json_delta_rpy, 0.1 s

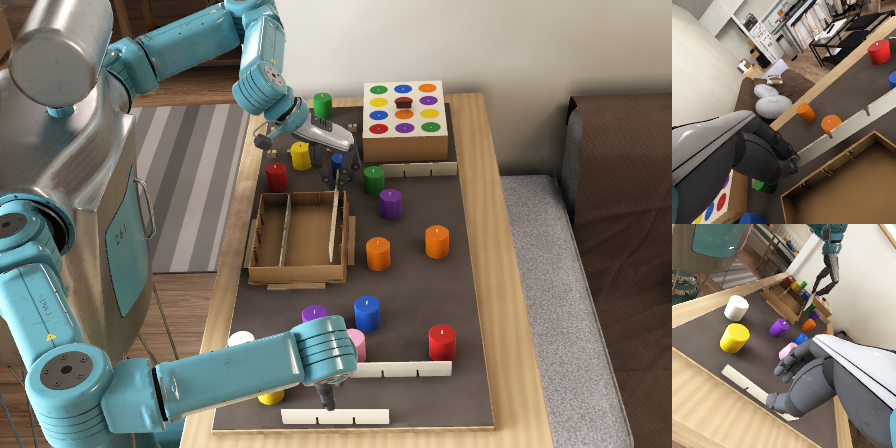R 511 -332 85, 0 1 -100, 8 100 1, 26, tips 15 26 125, 24 67 125, 7 68 126. L 510 98 132, 6 1 -100, -100 -7 -6, 0, tips 15 -38 124, 24 -51 126, 7 -53 125. Base. Camera 600 -1106 997, -6 78 -62, 100 3 -6

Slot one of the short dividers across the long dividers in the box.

{"left": {"position": {"x": -13.5, "y": 14.3, "z": -8.1}, "rotation": {"roll": 0.0, "pitch": -0.3, "yaw": -0.1}}}
